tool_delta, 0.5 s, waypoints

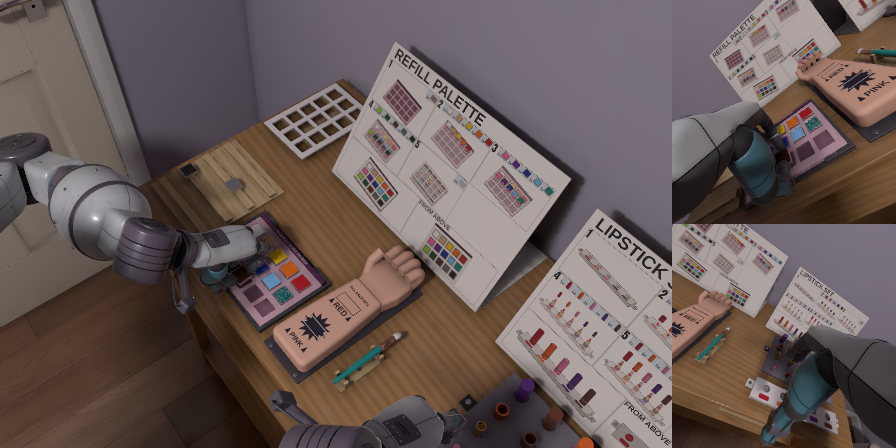R 79 902 286, 0 100 0, 83 0 55, 119, tips 21 -14 152, 30 130 154, 6 130 155. L -172 1059 663, 5 99 14, -78 13 -61, 11, tips 25 -36 133, 26 -78 135, 9 -55 81. Camera 1083, 0 81 59, 100 0 0

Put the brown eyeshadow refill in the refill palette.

L502502508500500500489t500497499i501503499m500500500
